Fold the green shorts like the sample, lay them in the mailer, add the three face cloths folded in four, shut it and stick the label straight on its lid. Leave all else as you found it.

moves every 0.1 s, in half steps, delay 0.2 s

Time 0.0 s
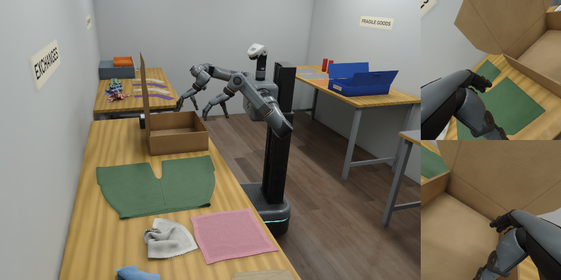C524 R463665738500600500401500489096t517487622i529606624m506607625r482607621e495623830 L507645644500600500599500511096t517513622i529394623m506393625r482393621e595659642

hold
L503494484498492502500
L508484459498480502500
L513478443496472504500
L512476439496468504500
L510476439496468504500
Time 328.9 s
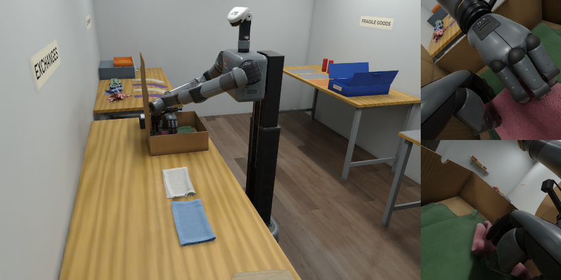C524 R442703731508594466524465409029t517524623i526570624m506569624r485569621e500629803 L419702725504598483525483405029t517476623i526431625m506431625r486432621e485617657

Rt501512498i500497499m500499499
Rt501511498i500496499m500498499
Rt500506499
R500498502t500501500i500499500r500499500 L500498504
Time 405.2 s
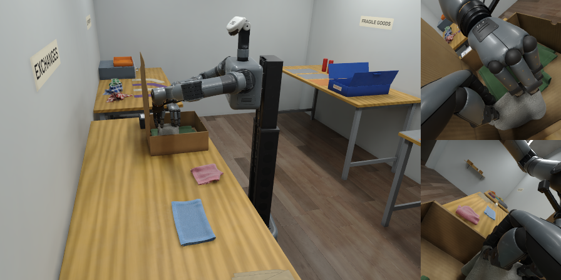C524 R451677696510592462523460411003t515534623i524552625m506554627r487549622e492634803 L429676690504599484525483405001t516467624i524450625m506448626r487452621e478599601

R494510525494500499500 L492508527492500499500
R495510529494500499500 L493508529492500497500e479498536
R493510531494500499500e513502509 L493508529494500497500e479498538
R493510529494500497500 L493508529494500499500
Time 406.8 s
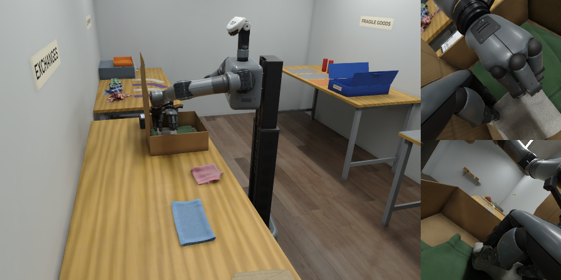C524 R445692719512588454522453415003t515534623i524552625m506554628r487549622e501638806 L423692713509594466524465409001t515467625i524450625m506448626r487452621e466608634

R494524527 L492522525498500500500
R494524527 L492524525
R494524525e498498498 L492524525498500500500
R494522523 L492522523
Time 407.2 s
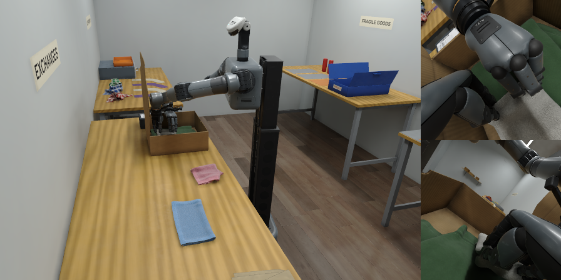C524 R443697724512588454522453415003t515534623i524552625m506554628r487549622e501640806 L421697719509593465524464410001t515467625i524450625m506449626r487452621e467612643

R496514516 L495512514498500500500
hold
hold
hold
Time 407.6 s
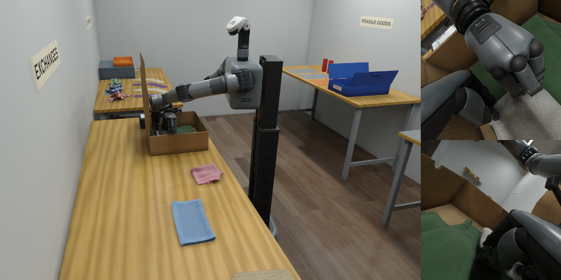C524 R442701728512588454522453415003t515534623i524552625m506554628r487549622e501639805 L420700722509593464524463410001t515467625i524450625m506449626r487452621e467614648

hold
hold
R501506506t505531487i498479490m500486492r500500499 L496506504t506463483i499518491m500512493r500498500
R499512510t503516495i500494497m500497495r499508500 L497512508t503480493i500504498m500500497r499492500
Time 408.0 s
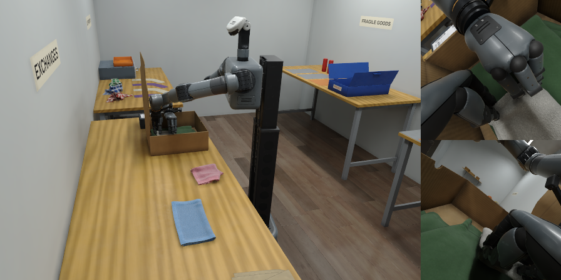C524 R442700728512588454522453415003t515534623i524552625m506554628r487549622e501639805 L420700722509593464524463410001t515467625i524450625m506449626r487452621e467614648

Rt502498500i501510499m500511499r499514500 L497508506t502500498i501488500m500488500r498480502
R500504502t502491501i501514499m500513498r499516499 L498502504t501508499i502483500m500485499r499486500
Rt502488501i501514499m500512498 Lt501511500i501485499m500487499
Rt501491501i501510499m500508498r499506500 Li501490499m500493499r500495499
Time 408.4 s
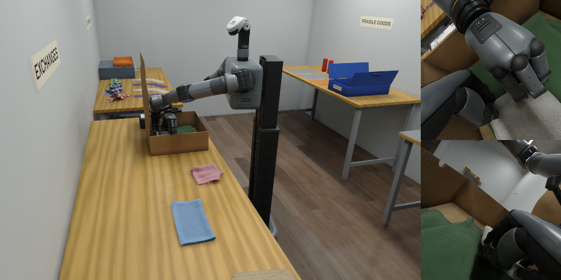C524 R442702729512588454522453415014t516532623i525561625m506563626r486562621e501640805 L420702723509593464524463410012t517468623i525440625m506438625r486437622e468615651

Rt500497500i500503499m500502499 Lt500503500i500497500m500498500
Rt499500500i500499500m500499500
R498498500 Lt500499500i500501500m500501500
R498498498t500505499i500501500m500501500r500498500 Li500501500
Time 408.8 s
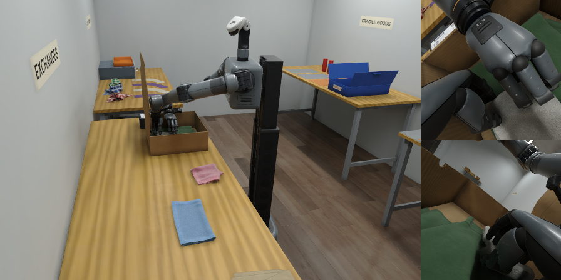C524 R442702729512588454522453415029t517524624i526570624m506569624r486568621e501640805 L420701724509593464524463410028t517475623i526431625m506431625r486432621e468615651

Rt501510499i500499500m500500499
Rt501510498i500498499
R500500500m500499500
Rr500499500
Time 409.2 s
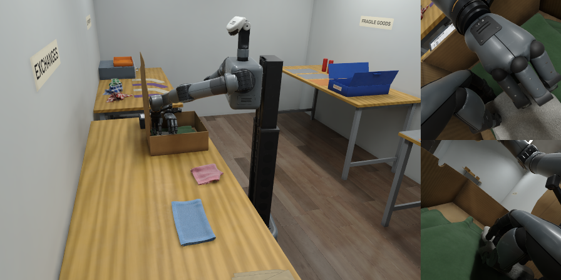C524 R442702729512588454522453415019t517533623i525568624m506569623r486566621e501640805 L420701724509593464524463410026t517474623i525432625m506432625r486432621e468615651

Rt500499501i500500501
R500498502t500497501i500501501 L498498502
R497494508r500499500 L497496508
R495492514r500498500 L497492514
R496492516t499499501 L497492516
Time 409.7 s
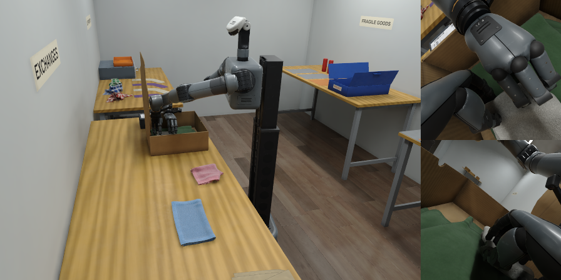C524 R442702729512588454522453415019t517533623i525568625m506568624r486565621e501640805 L419701724509593464524463410026t517474623i525432625m506432625r486432621e468615652

R497482516504500502500 L497482514504500500500e497488506
R501466514508500503500t500499500i500501500 L499466510508500501500
R503454512512500503500t500494500i500500501m500500501r500505500 L501454506512500503500
R503452510514500503500i500499500 L501450506514500505500
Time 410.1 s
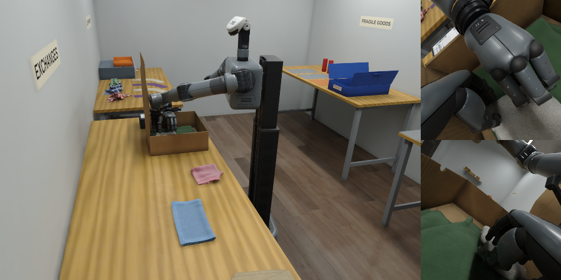C524 R441698733511589456522455414021t517531624i525568625m506568624r486563621e502637808 L419698727509593465524464410026t517474623i525432625m506432625r486432621e467613652

R507450505512500503500i500499500 L503452492514500505500
R516450499512504503500e511454527 L511452469514500505500
R522450494512506503500 L516452452516500504500
R525450490512506503500 L517450446518500504500
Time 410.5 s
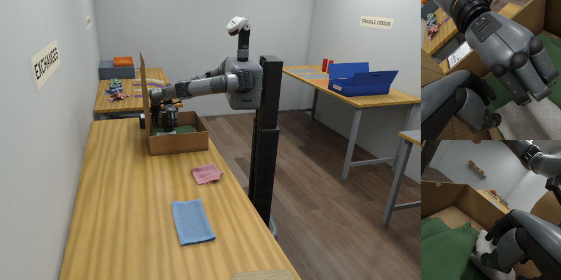C524 R442688735509593465523464410026t517526623i525568625m506568625r486568621e504628814 L419688727506597476524475406026t517474623i525432625m506432625r486432621e466608640

R527450487512504503500 L517452446518500502500e516476410
R525450490512504503500 L517454448516500503500
R523450492512506503500 L517452450516500504500
R525452492512506503500 L517452450516500504500
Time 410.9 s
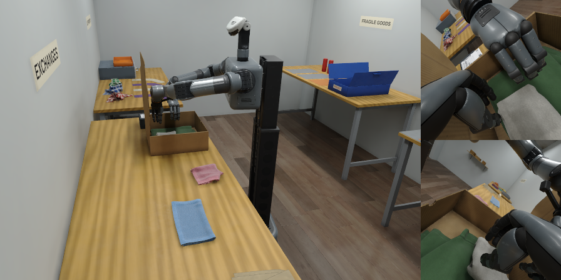C524 R447677733505597475520474405026t517525623i525568625m506568625r486568621e506618818 L423677716502599489525489404026t517474623i525432625m506432625r486432621e469603619

R519462492510504501500 L512464461514500503500
R510482495 L506484481
hold
hold
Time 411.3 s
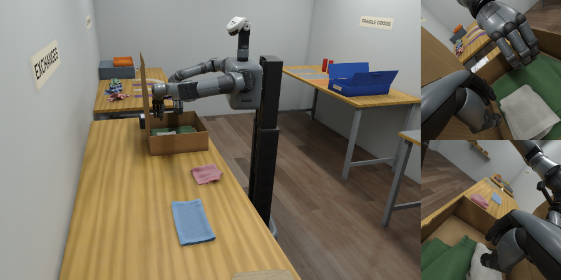C524 R452668732503599483517483403026t517525623i525568625m506568625r486568621e508611820 L426668707499600501525501403026t517474623i525432625m506432625r486432621e475601607

hold
hold
hold
R504500498 L502500496
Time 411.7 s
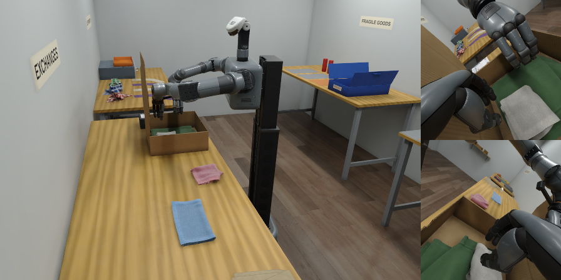C524 R451668732503598483517482403026t517525623i525568625m506568625r486568621e508611820 L425668707500600500525500403026t517474623i525432625m506432625r486432621e474601607

R502500500
L500500500
hold
hold
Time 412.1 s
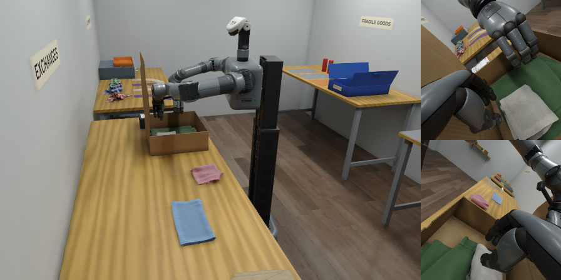C524 R452668732503598483517482403026t517525623i525568625m506568625r486568621e508611820 L426668707500600500525500403026t517474623i525432625m506432625r486432621e474601607

R500496480502504500500t500498500i500503500m500502500r500502500 L509496469500502500500t500503500i500497500m500497500r500497499
R498494462502506502500t500492500i501508500m500508500r499508500 L514494438t500509500i501492500m500491500r499491499
R500492452502506502500t500487500i501513500m500512500r499511500 L517494424500502500500t500513500i501488500m500488500r499489500e535484449
R500492452502508500500i501510500r499510500 L519494424t500510500r499491500
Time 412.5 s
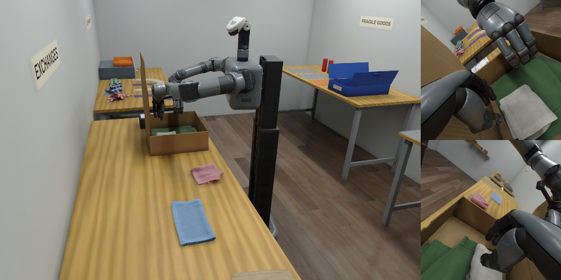C524 R452668729503599483515483403029t517524623i526569625m506570625r485570621e506612819 L427667703500600500525500403029t517476624i526430625m506430625r485430621e478600601

R500492456502508500500t500494500 L517492428500502500500
R500492458500506500500 L518494430500504498500
R498492458500508502500 L518492432
R498494458502508502500 L518494430500504498500
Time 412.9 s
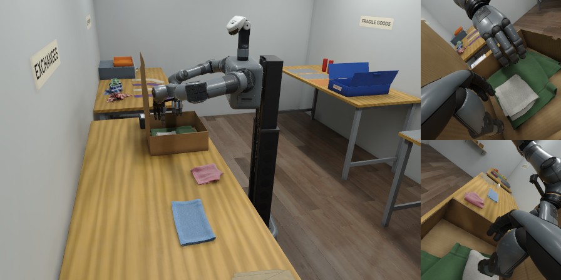C524 R451666719502599485510485402051t517513624i527581625m506581625r484581621e501615817 L430666686499600500523501403051t517487624i527419625m506419625r484419621e487597590

R500492456502506500500 L517494428
R500492458500506500500 L516494434498502500500
R502496476500504500500 L510496461
hold
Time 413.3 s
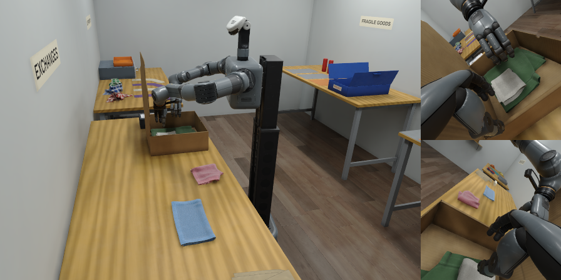C524 R451664710501599486504486401052t517512624i527581625m506581625r484581621e496618813 L434665670500600501521501402052t517487624i527419625m506419625r484419621e497594582

R500500502
L498498502
hold
hold
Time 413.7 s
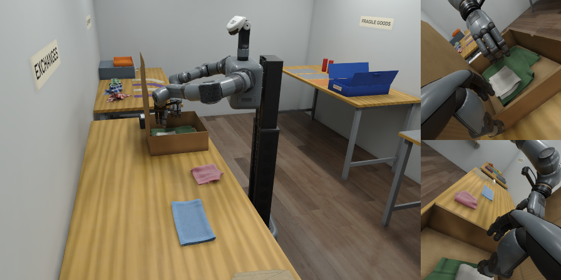C524 R451664708501599486503486401052t517512624i527581625m506581625r484581621e495619812 L435664667500600500520500402052t517488624i527419625m506419625r484419621e498594581

R500500500 L500500498
R498502502 L498500500
hold
L500500500
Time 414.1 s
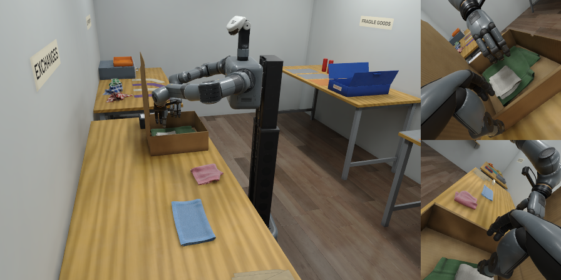C524 R451664708501599486503486401052t517512624i527581625m506581625r484581621e495619812 L435664667500600500520500402052t517488624i527419625m506419625r484419621e498594581

hold
hold
L500500500 B500500505
B500500516
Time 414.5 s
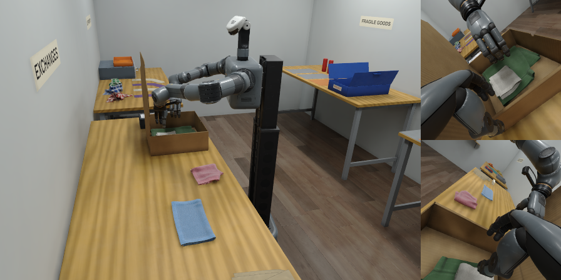C524 R450664708501599486503486401052t517512624i527581625m506581625r484581621e495619812 L434664667500600500520500402052t517488624i527419625m506419625r484419621e498594581

B500500533
R500500496 B500500548
L501500494502500500500 B500500560
B500500567
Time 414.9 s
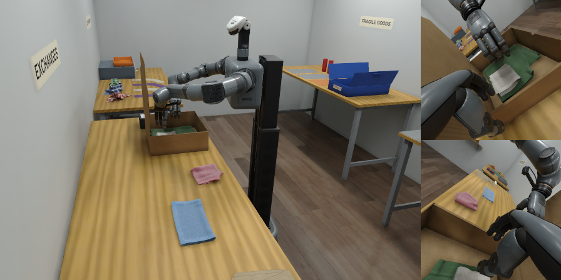C524 R450665702502599486509486401052t517512624i527581625m506581625r484581621e486619807 L436664660500600499527499404052t517488624i527419625m506419625r484419621e508594577

R502498498 B500500569
B500500567
B500500560
R500500502 B500500550
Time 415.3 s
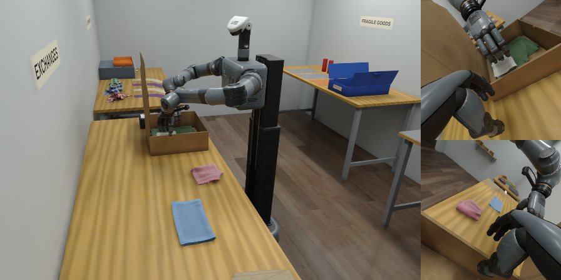C524 R452664679504599487529486405052t517512624i527581625m506581625r484581621e465619790 L447664636500600500545500411052t517488624i527419625m506419625r484419621e535594570

B500500536
B500500520
R498500504 L498500504
hold
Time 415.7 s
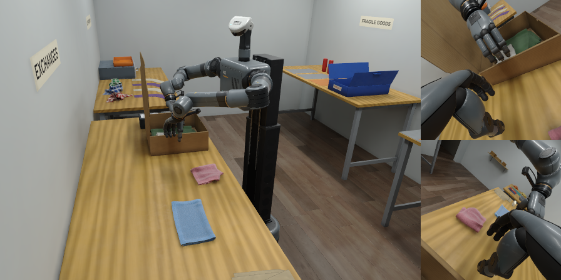C524 R456664665506599488542486410052t517512624i527581625m506581625r484581621e455619778 L457664621500600500558501418052t517488624i527419625m506419625r484419621e550594568

R498500504
hold
hold
hold
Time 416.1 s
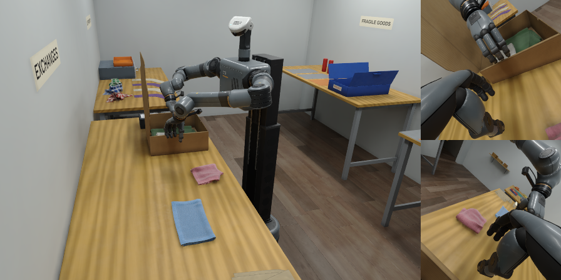C524 R455664666506599487542486410052t517512624i527581625m506581625r484581621e455619779 L457664622500600500558500418052t517488624i527419625m506419625r484419621e550594568

hold
hold
R504502496500502500500 L509510467
R507504489502504500500 L516518432
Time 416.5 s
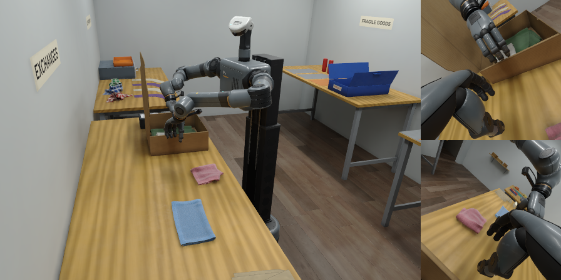C524 R455664665506599487542486410052t517512624i527581625m506581625r484581621e455619779 L457664621500600500558500418052t517488624i527419625m506419625r484419621e549594568

R508504483502504502500 L520522418
R508504483502504502500 L520522418
R509506487502504502500 L519522420
R507506489502504502500 L519522422
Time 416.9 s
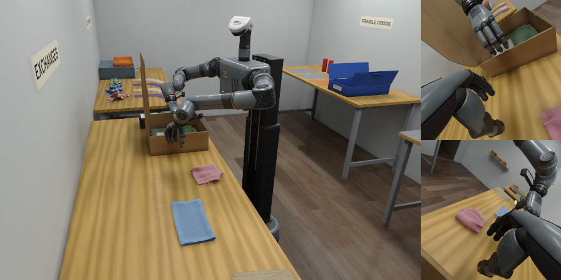C524 R457665663505599488540487409052t517512624i527581625m506581625r484581621e454621777 L460668607500600500558501418052t517488624i527419625m506419625r484419621e556595567

R507504487502504500500 L519522424e514504499
R509504487502504500500 L519522422e506502497
R507506487502504502500 L519522420498502500500e506504499
R507506485502504502500 L519522420
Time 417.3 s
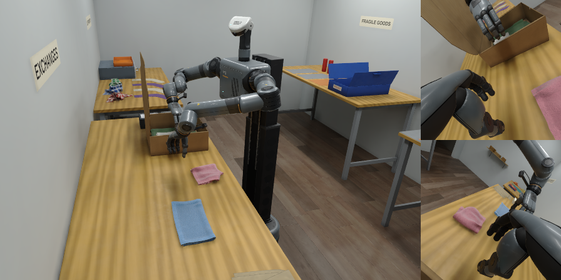C524 R458667660505599490537489408052t517512624i527581625m506581625r484581621e453623774 L464673590500600500558501418052t517488624i527419625m506419625r484419621e560596567

R507506487 L519522422
R507506487502504500500 L519522424
R511508487500506500500 L517526428
R513512487500506502500 L518530432
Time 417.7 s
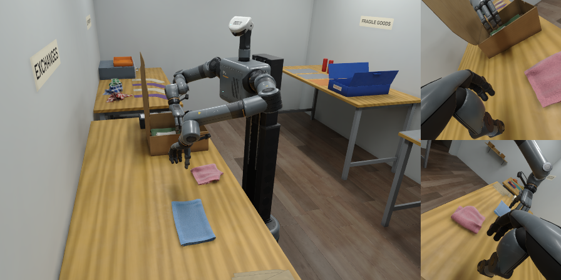C524 R459668657503600491535491407052t517512624i527581625m506581625r484581621e452625771 L468678572499600500557500418052t517488624i527419625m506419625r484419621e560599567

R513514487500506500500 L518534434
R513514487500506500500 L518534434e478518502
R513514487500506500500 L518534436
R513514487500504500500 L518532436
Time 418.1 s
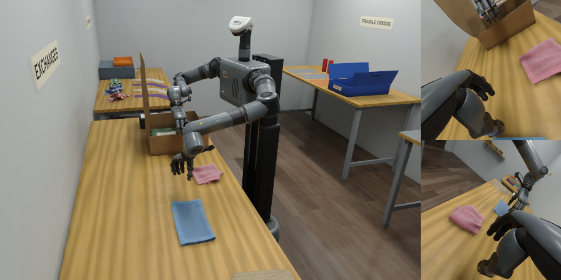C524 R462671654503600492530491405052t517512624i527581625m506581625r484581621e453628769 L472685557500600500557500418052t517488624i527419625m506419625r484419621e557604567

R513514487500504500500 L518534434
R513512487500506500500 L516530438
R507508491 L511518463
hold
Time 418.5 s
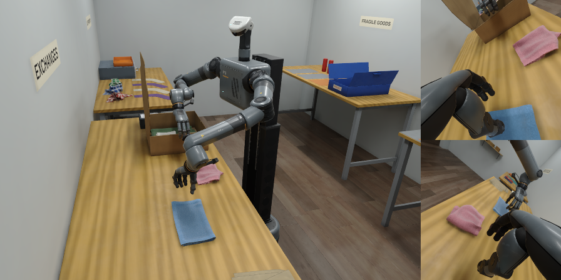C524 R465674651503600492526492404052t517512624i527581625m506581625r484581621e454632766 L476693543500600500557500418052t517488624i527419625m506419625r484419621e550611569

hold
hold
hold
hold
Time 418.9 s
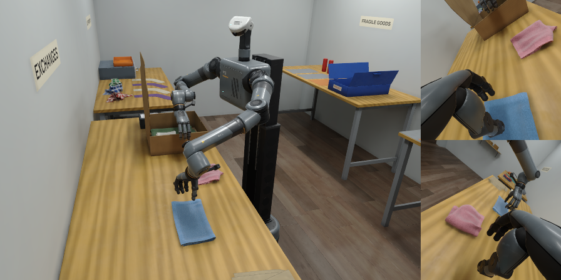C524 R465674650502600492525492404052t517512624i527581625m506581625r484581621e454633766 L477694540500600500557500418052t517488624i527419625m506419625r484419621e549612570

L498500500
R498500502 L496500502
L498500504
hold
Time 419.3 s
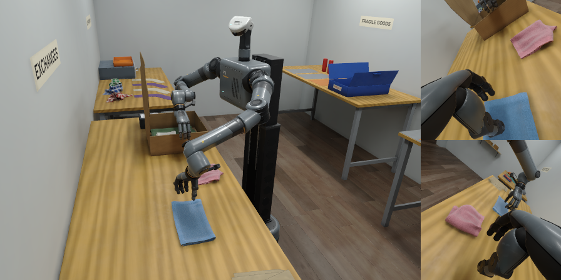C524 R465674650502600492525492404052t517512624i527581625m506581625r484581621e454633766 L476694539500600500557500418052t517488624i527419625m506419625r484419621e549612570

hold
hold
L502518498
L506536495
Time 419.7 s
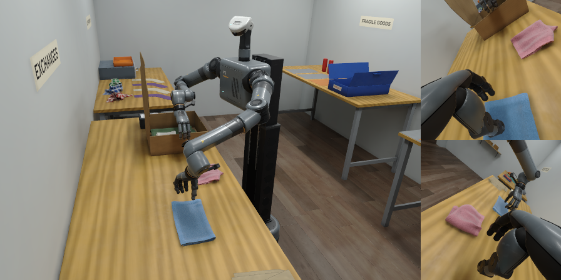C524 R465674651502600492525492404052t517512624i527581625m506581625r484581621e454633766 L476694540500600500557500418052t517488624i527419625m506419625r484419621e549612570

L506542495
L506540495
L506540495
L506538495
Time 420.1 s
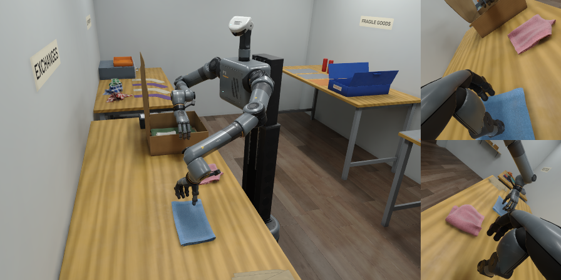C524 R465674651502600492525492404052t517512624i527581625m506581625r484581621e454633766 L477703539500600500557500418052t517488624i527419625m506419625r484419621e546617572

L504528498
L502518498
L500514500
L500512500
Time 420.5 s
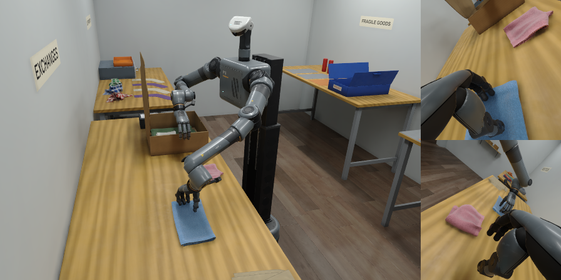C524 R465674651502600492525491404052t517512624i527581625m506581625r484581621e454633766 L478709538500600500557500418052t517488624i527419625m506419625r484419621e541621574

L500508500
hold
Lm500499500
hold
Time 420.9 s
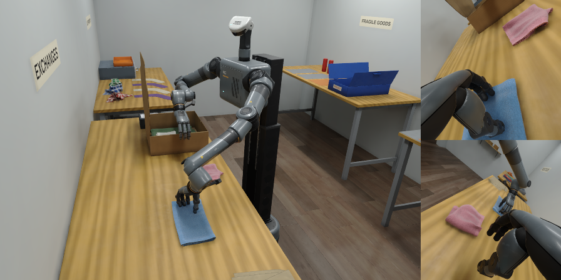C524 R465674651502600492525491404052t517512624i527581625m506581625r484581621e454633766 L478710538500600500557500418052t517488624i527419625m506420624r484419621e540622575

L500504502
L493504515
L489504529t500499500e523488488
L486504540e525486486
L484504542m500498501
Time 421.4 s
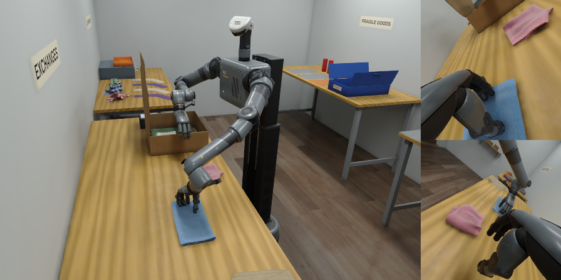C524 R465674651502600492525491404052t517512624i527581625m506581625r484581621e454633766 L477711540500600500557500418052t517488624i527420625m506420624r484419621e542621574

R498500502 L484504542
L486504541t500498500i500498500
L486504541
L486504541
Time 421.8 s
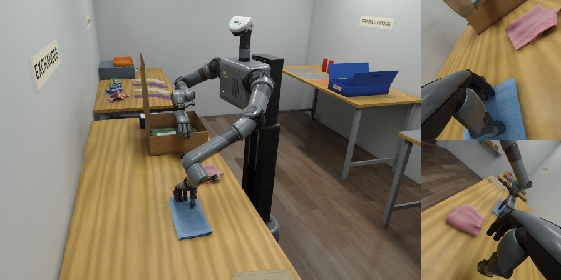C524 R465674651502600492525491404052t517512624i527581625m506581625r484581621e454633766 L474710549500600499557500418052t517488624i527420625m506419625r484419621e547619572

R500500498 L488504539
L487506537
L492504525
hold
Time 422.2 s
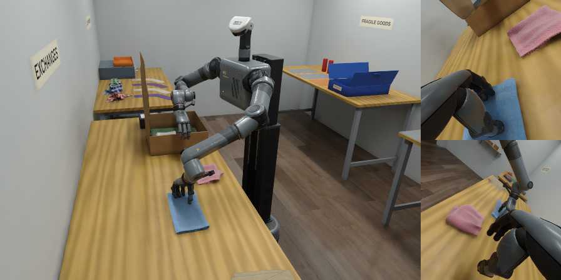C524 R465674651502600492525491404052t517512624i527581625m506581625r484581621e454633766 L471710557499600499557500418052t517488624i527419625m506419625r484419621e549618571

hold
hold
L496506522e498494498
L490506545
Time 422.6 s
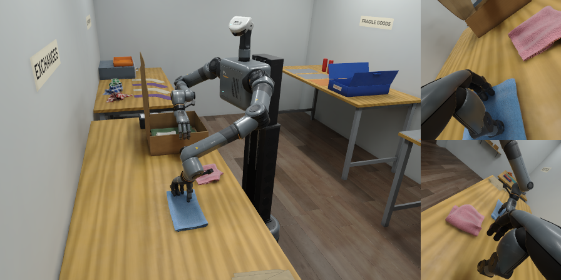C524 R465674651502600492525491404052t517512624i527581625m506581625r484581621e454633766 L470710559499600500557500418052t517487624i527419624m506419625r484419621e549618571

L487504553
L487506555i500499501
L487506553
L487506553
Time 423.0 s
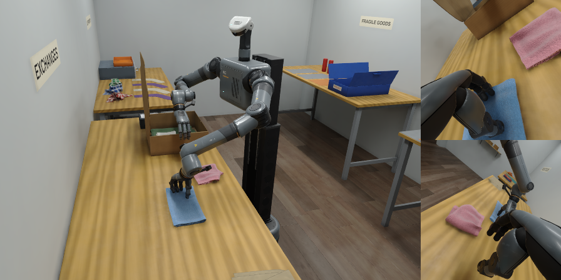C524 R465674651502600492525491404052t517512624i527581625m506581625r484581621e454633766 L467710569499600499557500418052t517487624i527419625m506419625r484419621e550616570

L489506553m500498500
L489506553e492494499
L487506553i500498500e486492499
L487506553m500498501
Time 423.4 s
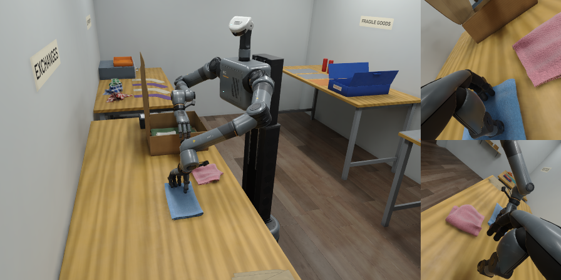C524 R465674651502600492525491404052t517512624i527581625m506581625r484581621e454633766 L465710579499600499557500418051t517487624i527420625m506419624r484419621e550615570

L489506555
L489506553
L489506553t501499500i500498499
L487508555
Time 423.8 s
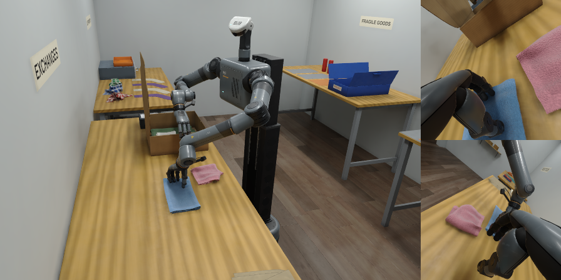C524 R465674651502600492525491404052t517512624i527581625m506581625r484581621e454633766 L462710590499600500557500418052t517487624i527419625m506419625r484419621e548614570

L487508555
L489506555
L489506553e476500506
L491506549e476498506
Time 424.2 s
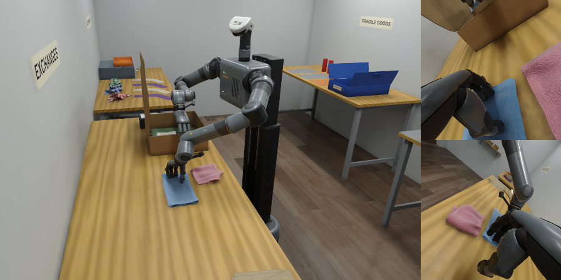C524 R465674651502600492525491404052t517512624i527581625m506581625r484581621e454633766 L459710602499600500557500418052t517488624i527419624m506419625r484419621e545614571

L495508533e484498503
L499506514e492504503
Li500499501e498502500
Lt500499500
